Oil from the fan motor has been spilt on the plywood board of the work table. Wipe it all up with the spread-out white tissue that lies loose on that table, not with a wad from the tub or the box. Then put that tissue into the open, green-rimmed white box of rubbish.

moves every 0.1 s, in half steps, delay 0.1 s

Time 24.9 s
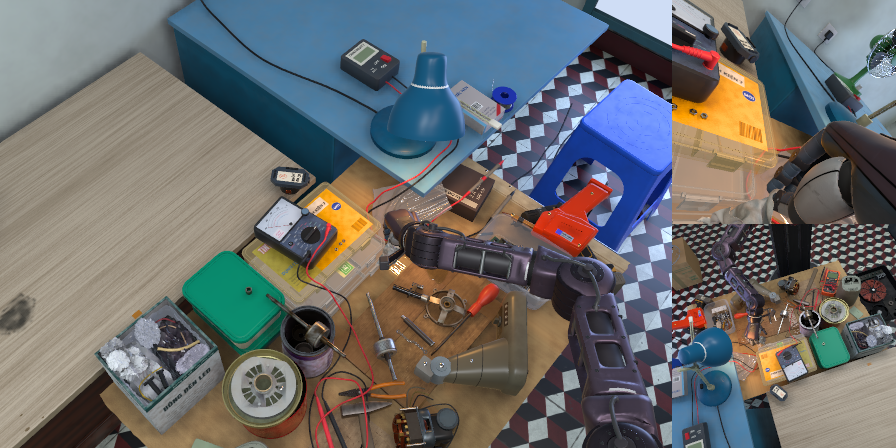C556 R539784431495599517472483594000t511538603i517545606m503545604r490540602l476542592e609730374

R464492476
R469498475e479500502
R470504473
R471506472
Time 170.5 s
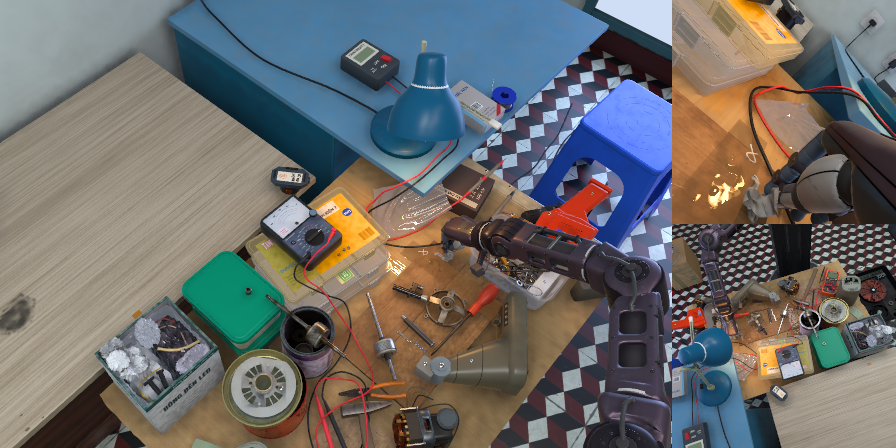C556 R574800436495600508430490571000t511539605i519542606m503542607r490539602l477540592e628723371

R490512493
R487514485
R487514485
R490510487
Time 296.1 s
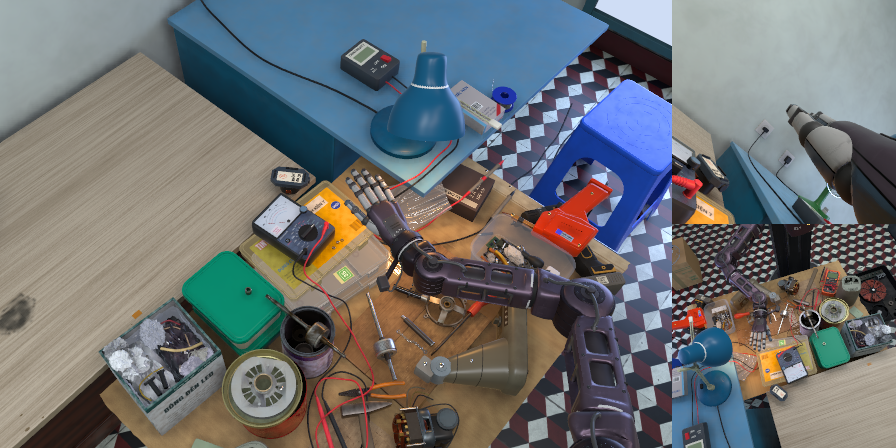C556 R524766433459567562463426556025t546587562i522620581m504629586r485621582l467603572e615746373

Re504526504
Re503526503
Re503524503
Re503524503
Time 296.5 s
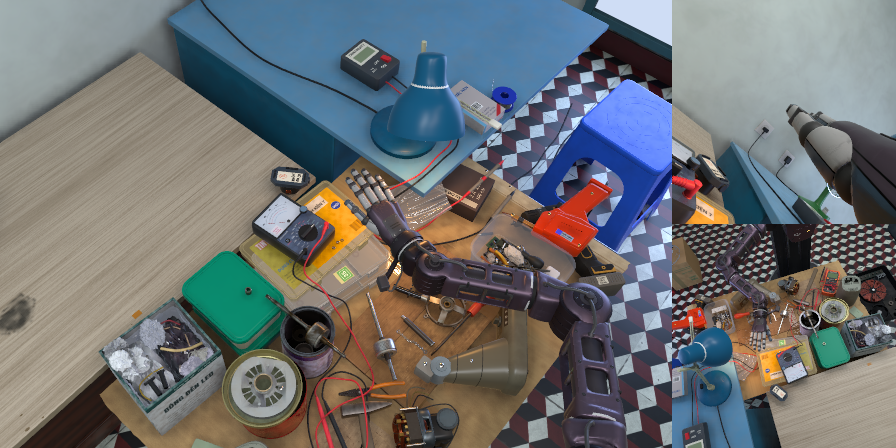C556 R524766433459567562463426556025t546587562i522620581m504629586r485621582l467603572e616752374

Re503522503
R499500499e500520503
Re501516501
Re501514501
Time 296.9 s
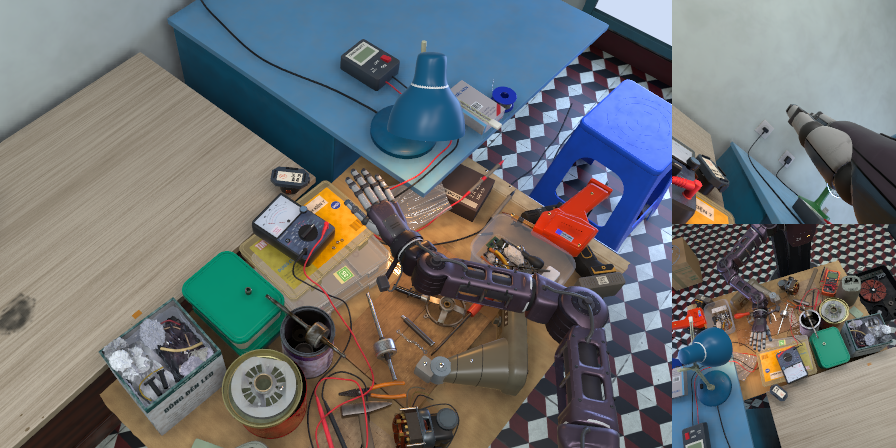C556 R524766433458567562463426556025t546587562i522620581m504629586r485621582l467603572e616756374

hold
R501500499
hold
hold
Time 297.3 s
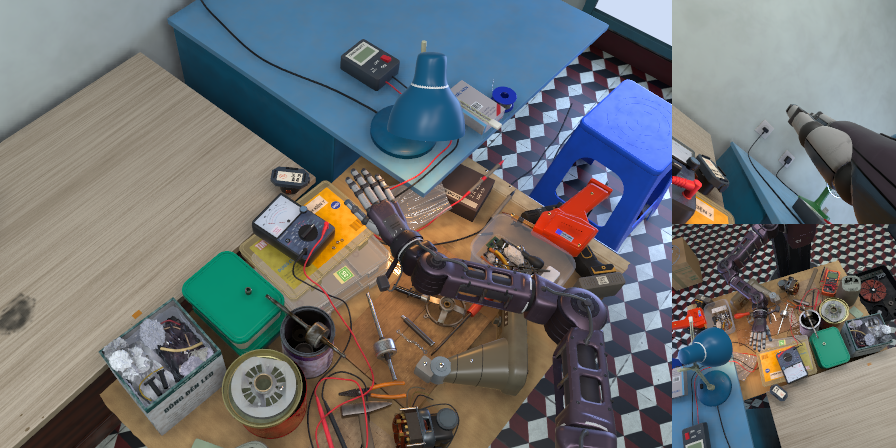C556 R524766433458567562463426556025t546587562i522620581m504629586r485621582l467603572e616758375

R497502500499500499500
R492518511491494492500
R485536524484486485500
R479548536480482480500
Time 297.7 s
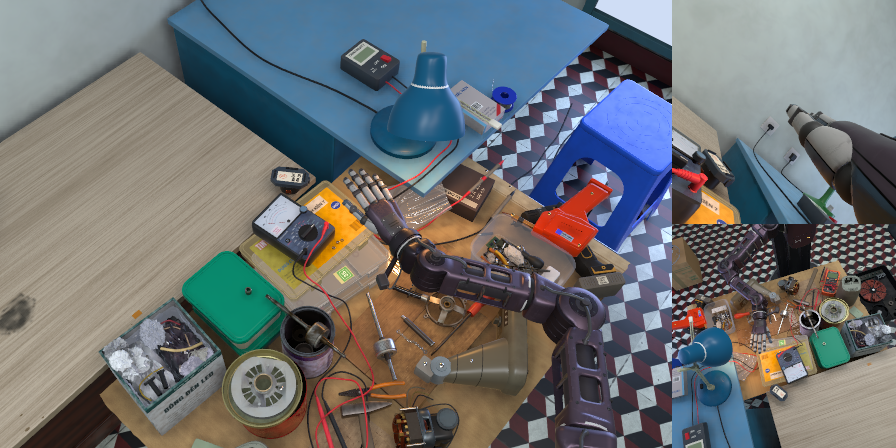C556 R523768435460571558459429558025t546587562i522620581m504629586r485621582l467603572e615758375

R476552538479480479500
R475554540476480479500
R478554540476480479500
R479550541476482479500e425480502
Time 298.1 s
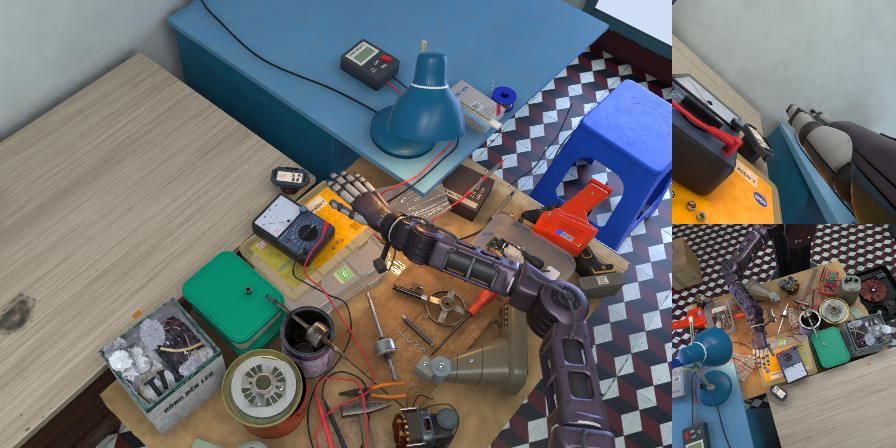C556 R518780442464584540442446561025t546587562i522620581m504629586r485621582l467603572e607755376

R481546537480482480500e412500498
R482542521487488487500
R487540507
R494538500
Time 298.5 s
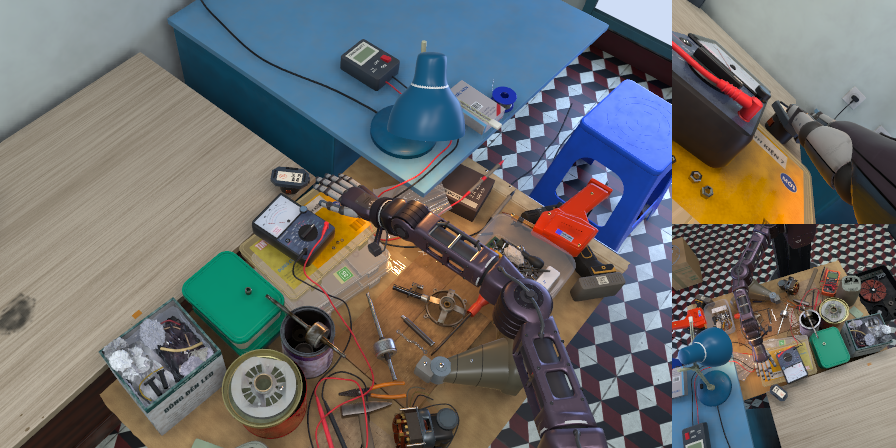C556 R515790448471592525430461560025t546587562i522620581m504629586r485621582l467603572e592754376

R496536499
R491528494
R491518492
R493506490
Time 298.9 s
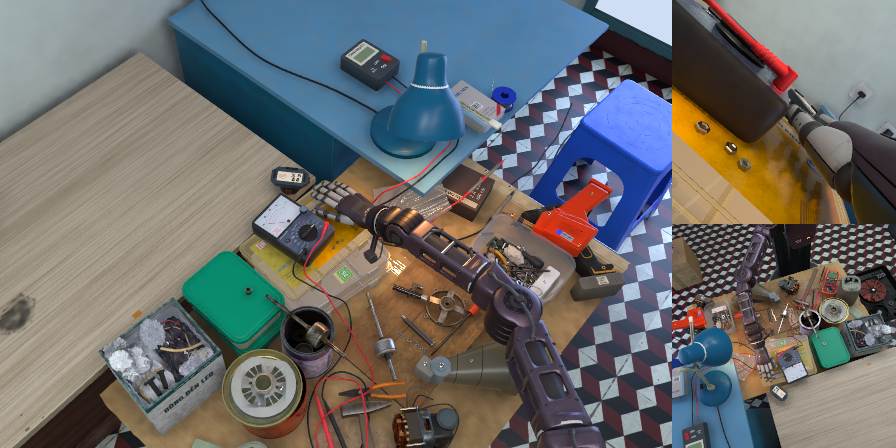C556 R514797448471592526430461560025t546587562i522620581m504629586r485621582l467603572e589757375

R493500487500498500500
R493498487
R493498487
R491498486t502500500
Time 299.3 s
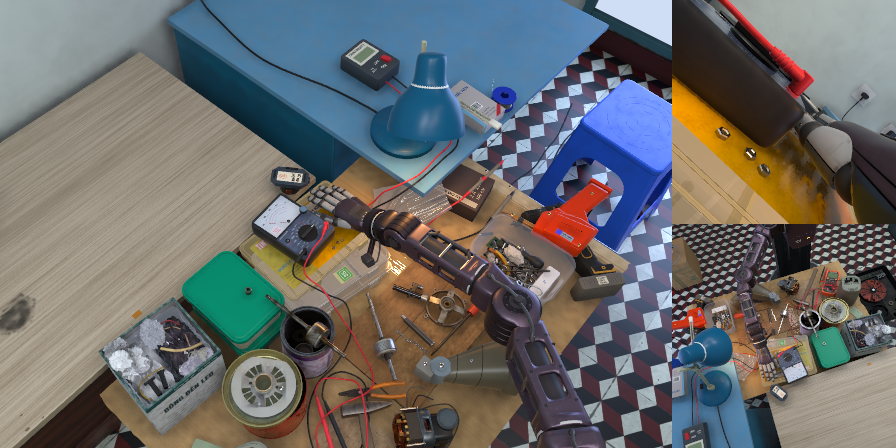C556 R512798447471592525430461560025t545587562i522620581m504629586r485621582l467603572e588758375

R493496487
R493496487t501500500
R493498487
R493498487t501500500
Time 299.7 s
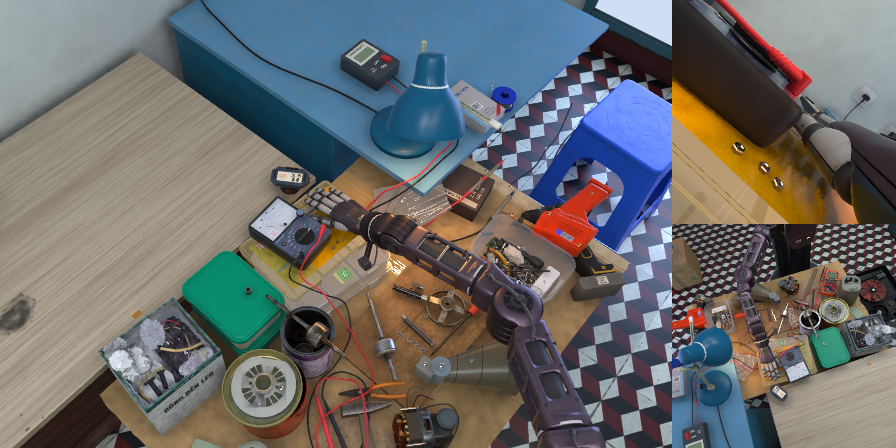C556 R511797445471592525430461560024t546588562i522620581m504629586r485621582l467603572e589757376

R491498489
R494498492
Rt502499500
hold
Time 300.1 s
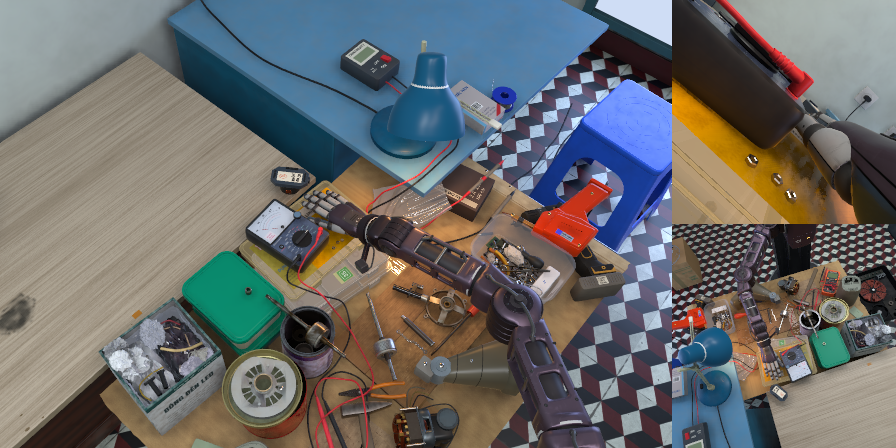C556 R509797443471592525430461560024t546588562i522620581m504629586r485621582l467603572e589757376

hold
R497498492
R494498489
R493498487
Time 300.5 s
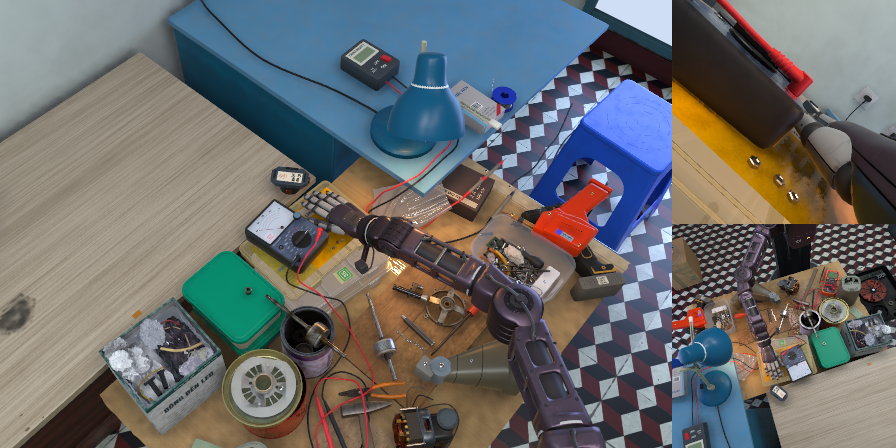C556 R509797443470592525430461560025t546587562i522620581m504629586r485621582l467603572e589757376

R491498489
R491498489
R490498487t502499500
R491498486
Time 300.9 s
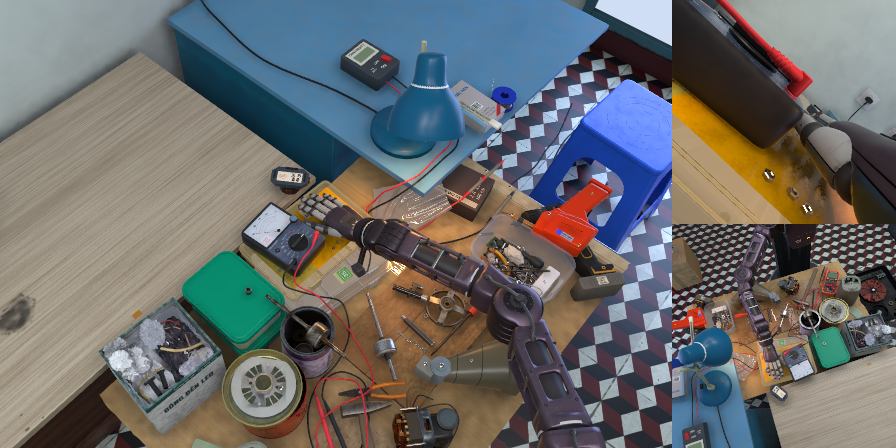C556 R507797441471592525430461560025t546587562i522620581m504629586r485621582l467603572e589757376

R493496487
R499486496t501500500e501488501
R504472504t501500500e504482501
R507462510t501500500e504480501
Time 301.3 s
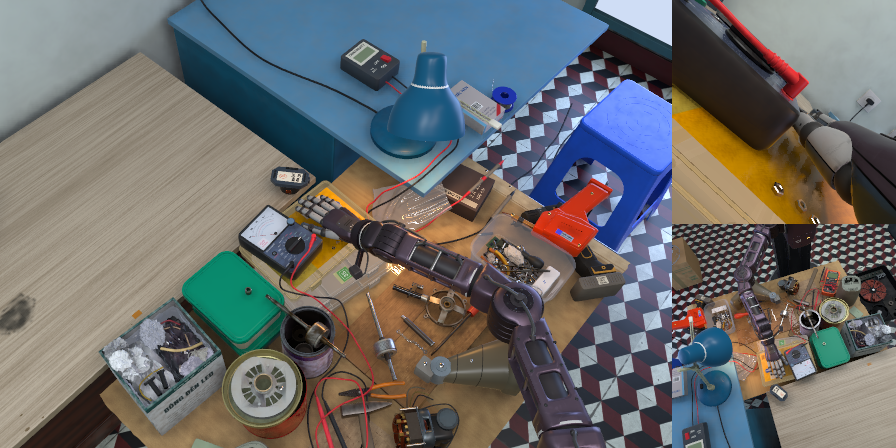C556 R506796440471592525430461560025t548587562i522620581m504629586r485621582l467603572e589756376

R504462510500504500500t499500500
R493470507500516500500
R480478506500530500500
R472486506500540500500
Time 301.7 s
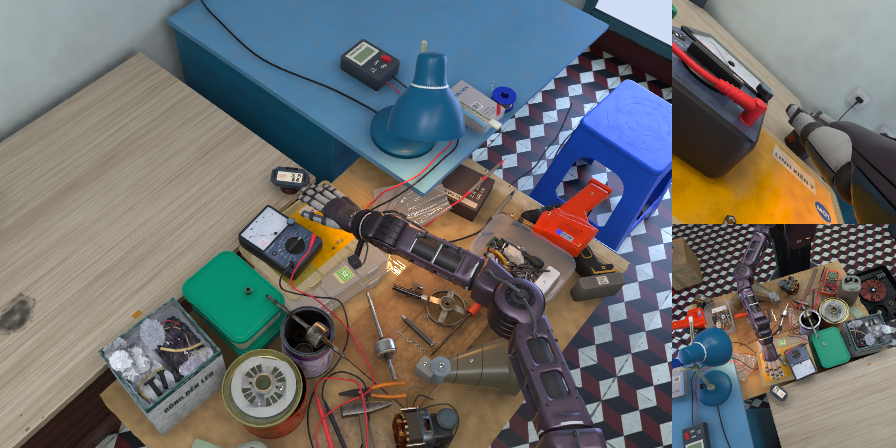C556 R506790442472592527434461565025t547587562i522620581m504629586r485621582l467603572e588753376

R469486506501540501500
R480490503503526500500
R492494500
hold
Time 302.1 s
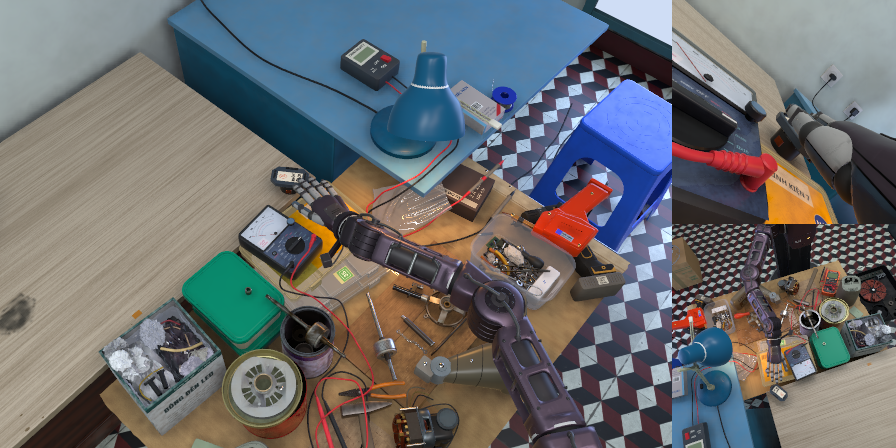C556 R502788444479592533450461577025t547587562i522620581m504629586r485621582l467603572e580752374

hold
R500498497500500500500
hold
Re503504500
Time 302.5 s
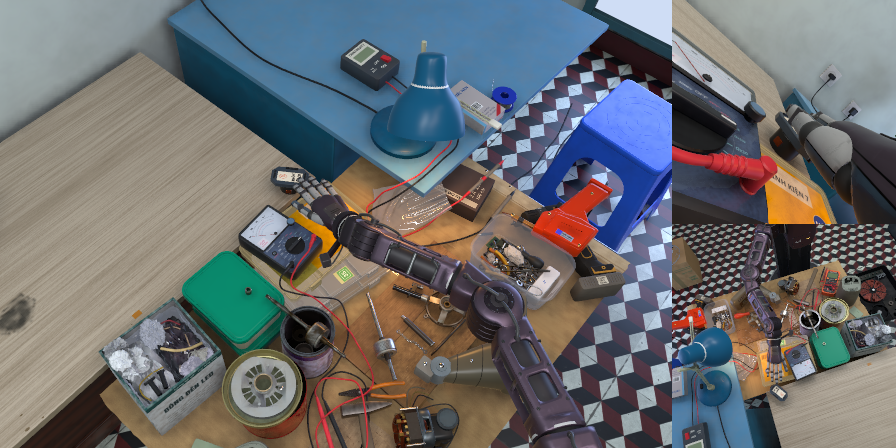C556 R501788444479592533450461577025t547587562i522620581m504629586r485621582l467603572e579752374

hold
Re501516501
R500494497e501522501
Re501526501
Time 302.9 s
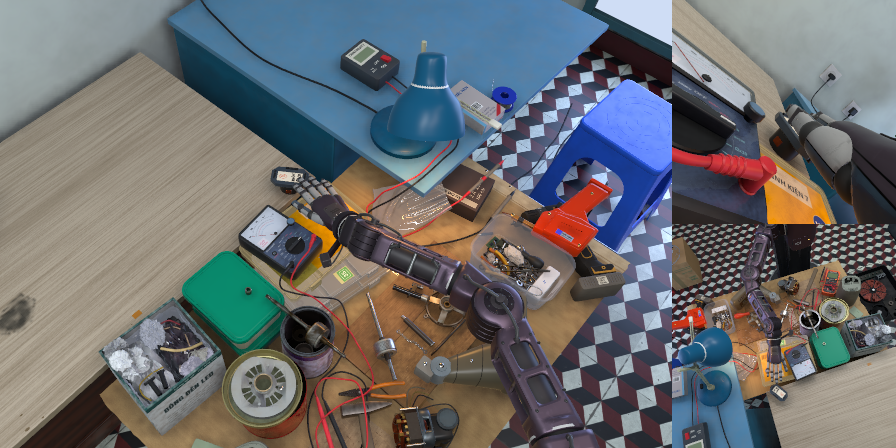C556 R502788444479592533450461577025t547587562i522620581m504629586r485621582l467603572e579753374

Re500520500
R500496497e500518500
R500500497e501518499
hold
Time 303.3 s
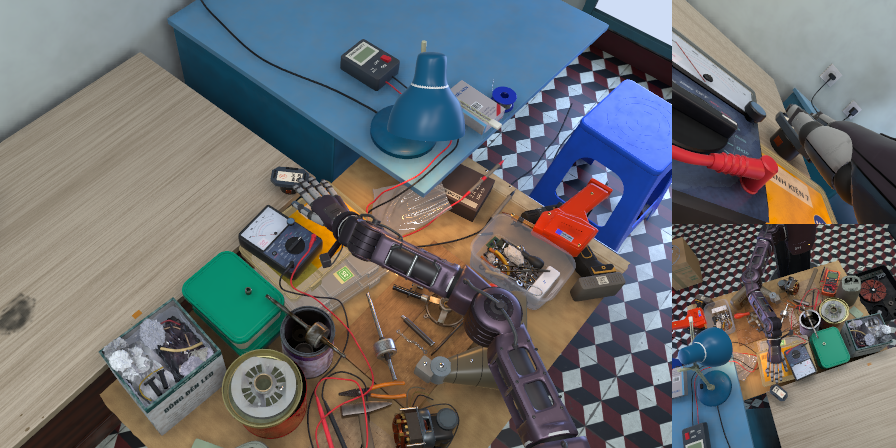C556 R502788443479592533450461577025t547587562i522620581m504629586r485621582l467603572e579758374

hold
hold
hold
R500500500
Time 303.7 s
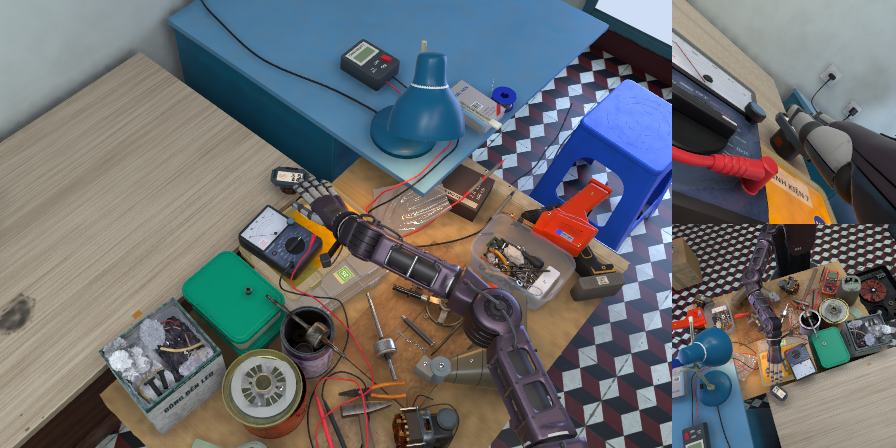C556 R501788443479592533450461577025t547587562i522620581m504629586r485621582l467603572e579759374

R496502504500500503500
R490504510499500504500
R487504513497500506500
R487504513497500506500
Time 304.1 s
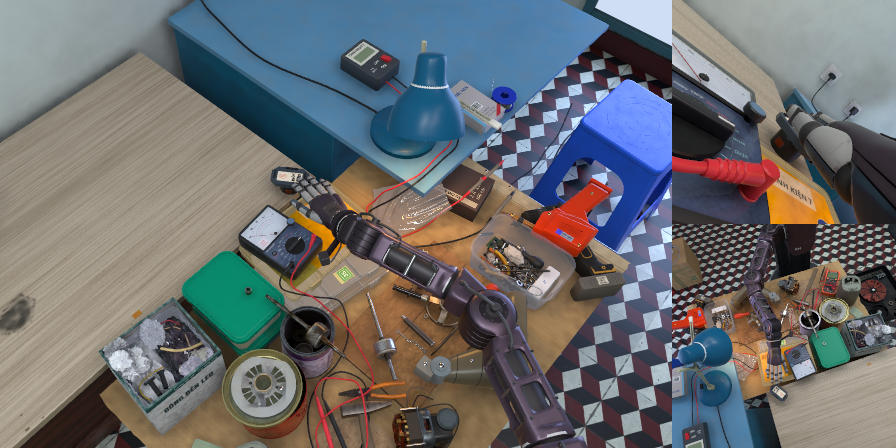C556 R500789445477592532450461577025t547587562i522620581m504629586r485621582l467603572e577759374

R489504511
R490504510500500503500
R493504507
R496502504
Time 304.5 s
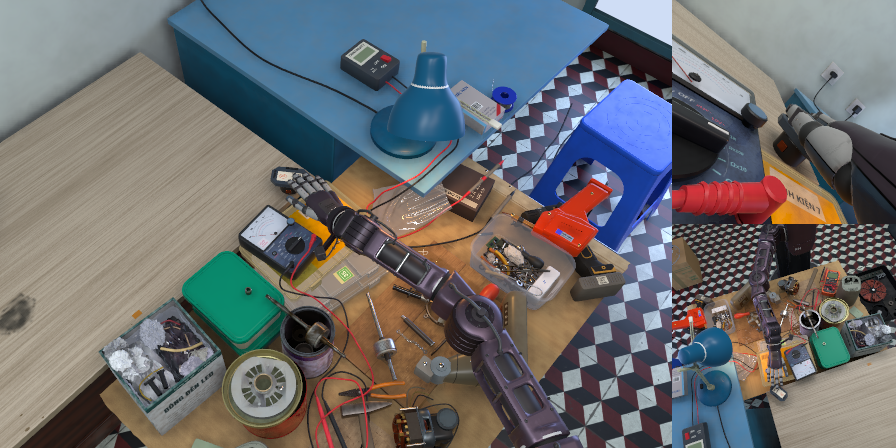C556 R498790448475592531451460578025t547587562i522620581m504629586r485621582l467603572e571760371

R496502501
R497502500
R497502500
R499502501
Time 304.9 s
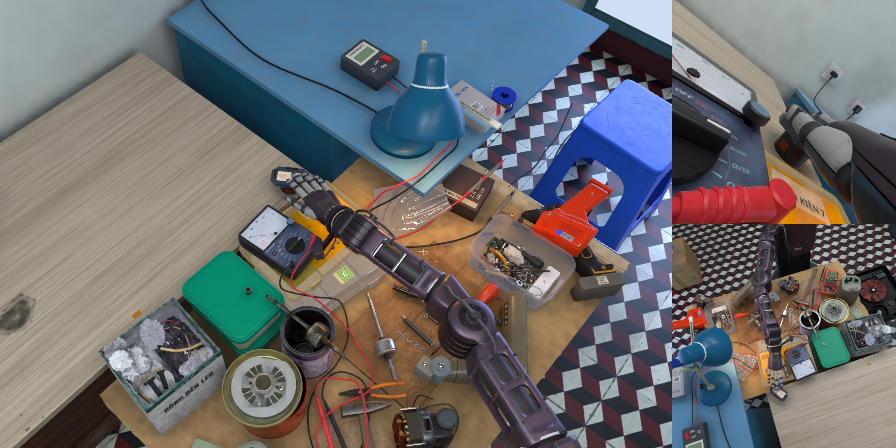C556 R497791449475592531451460578025t547587562i522620581m504629586r485621582l467603572e568761370

R496504501
R497504503
R497502500
R499502501
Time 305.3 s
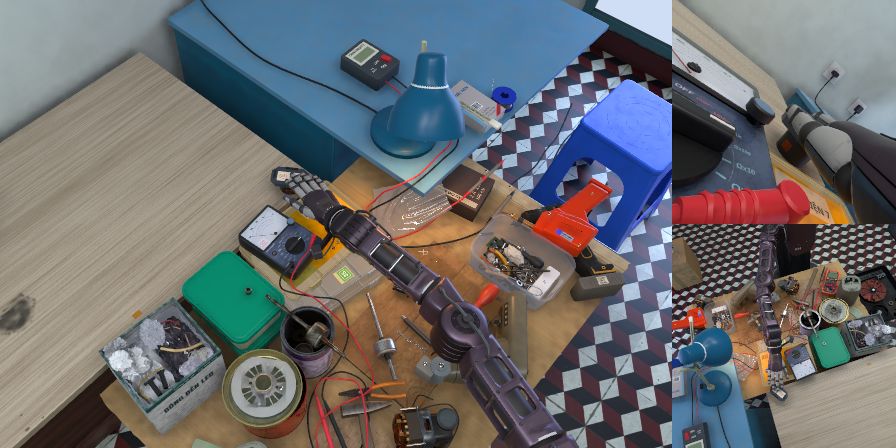C556 R496792449475592531451460578025t547587562i522620581m504629586r485621582l467603572e565761369

hold
hold
hold
hold
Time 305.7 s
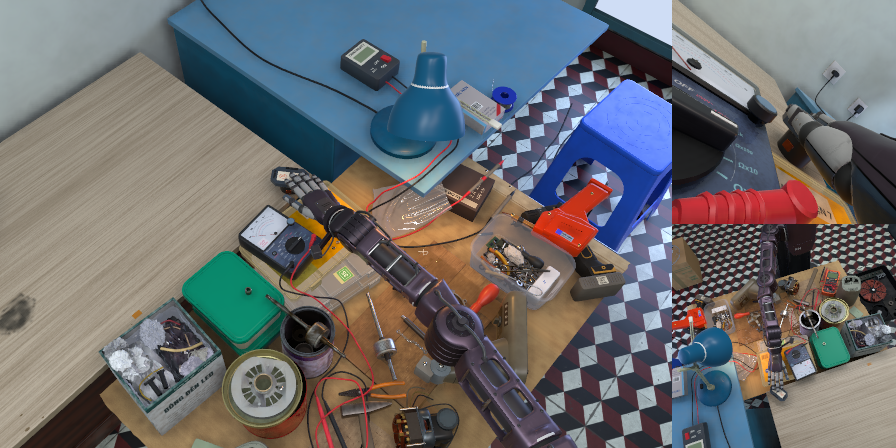C556 R496792450475592531451460578025t547587562i522620581m504629586r485621582l467603572e562761367

hold
hold
R500496497
hold
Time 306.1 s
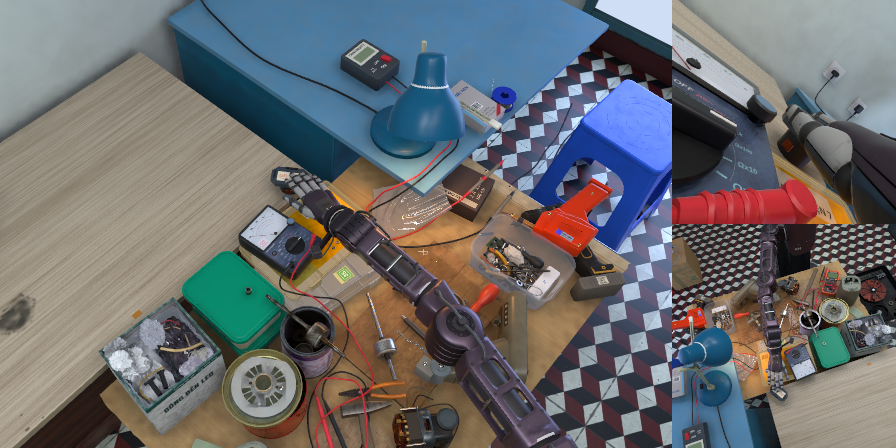C556 R496792450475592531451460578025t547587562i522620581m504629586r485621582l467603572e562761367

hold
hold
hold
R500500497
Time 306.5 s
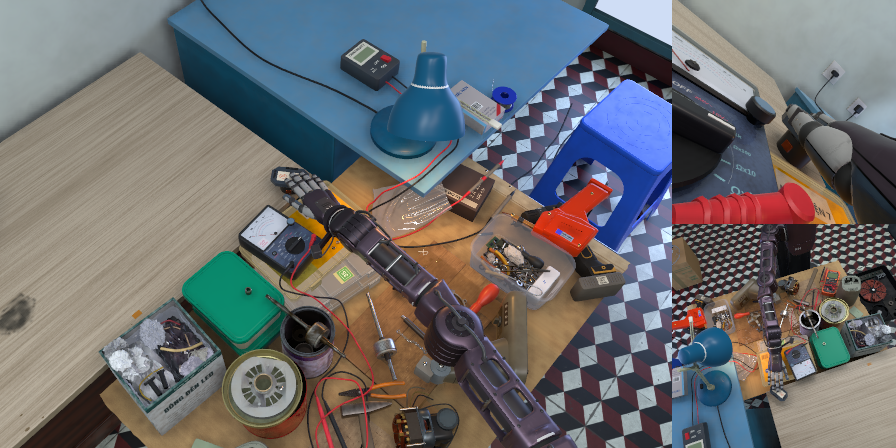C556 R496792450475592531451460578025t547587562i522620581m504629586r485621582l467603572e562761367

R500502497
R500504497
hold
R500502497
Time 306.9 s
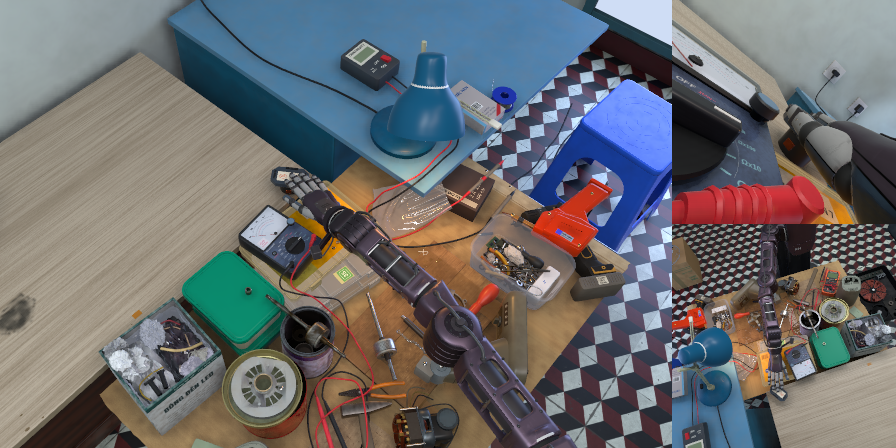C556 R496793450475592531451460578025t547587562i522620581m504629586r485621582l467603572e562762367

R500502497
R500502497
R501502499
R501502499
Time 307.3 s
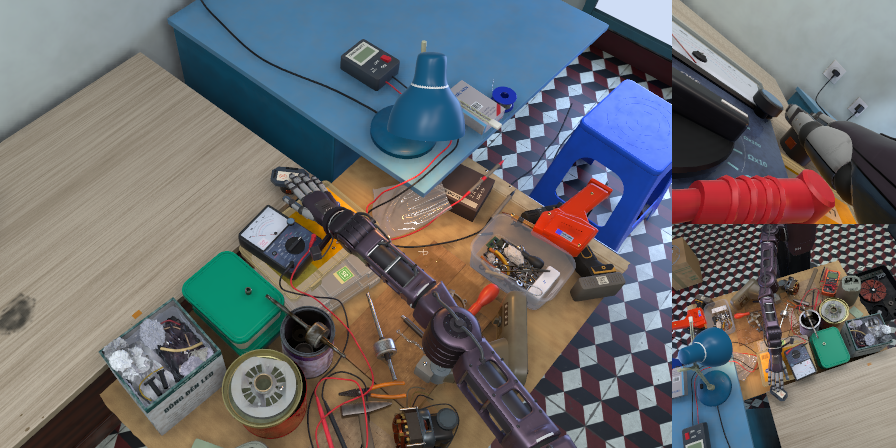C556 R496793450475592531451460578025t547587562i522620581m504629585r485622581l467603572e561762367

hold
Rr501499501
hold
hold
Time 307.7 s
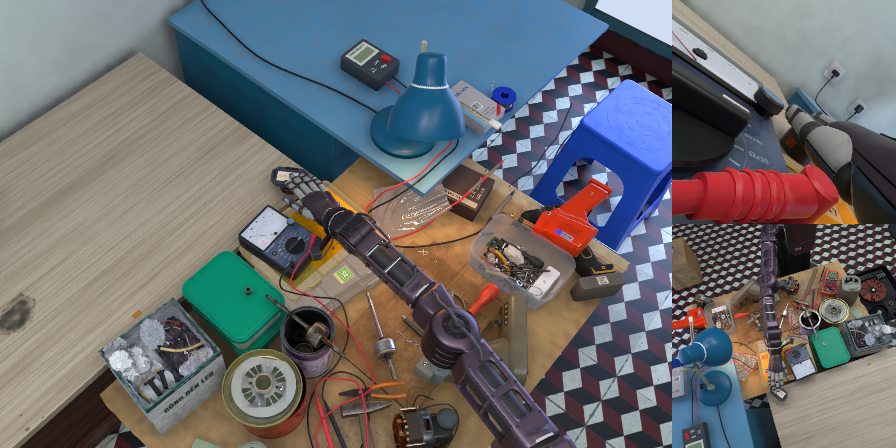C556 R496794450474591531452460578025t547587562i522620581m504630585r485622581l467603572e561762366

R500500494
R500500492499500499500m499499500
R501498490497500497500r500499502
R500496492497500497500i500501500m500498501
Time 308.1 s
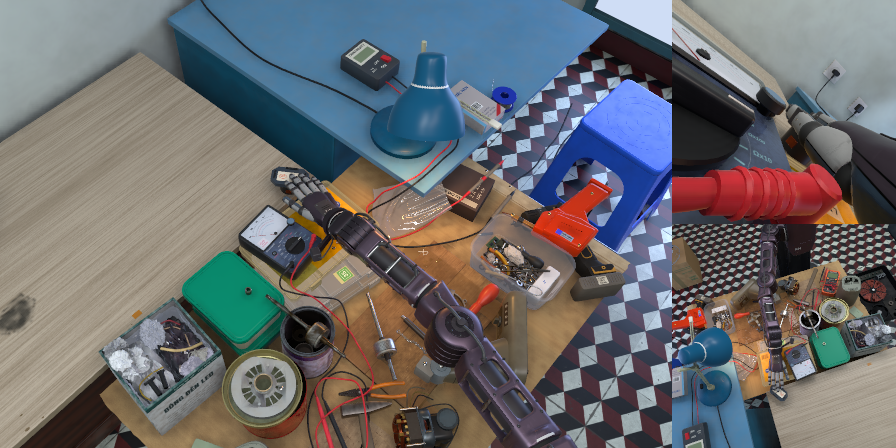C556 R496794449475592531451460578026t547587562i522621581m503630584r485623581l467603572e562762367

R500496492497500497500i500500501r500498503
R498496490497500497500m500497504r501497504
R500498492497500497500m500498503r501496504
R500498492497500497500m500497503r501496504
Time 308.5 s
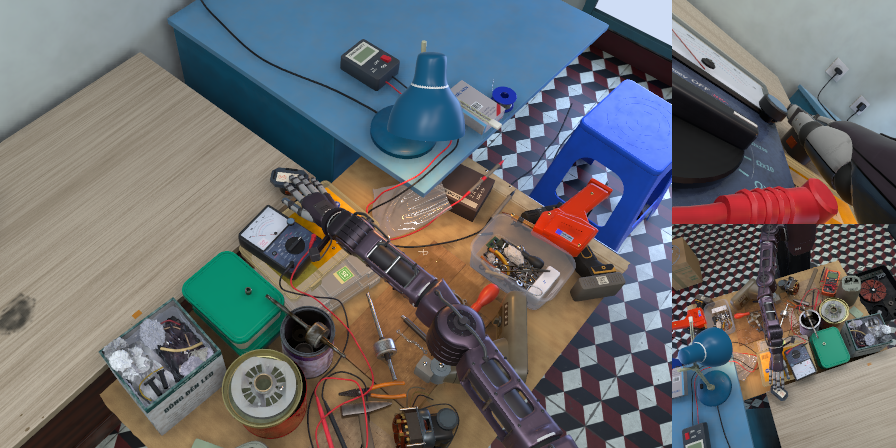C556 R496793448477593530451462579025t547587562i522621581m503629585r485622582l467603572e563762368

R500500489497498497500m501498503
R501500490497498497500r501499500
R501500493r501499500
Rm501499502
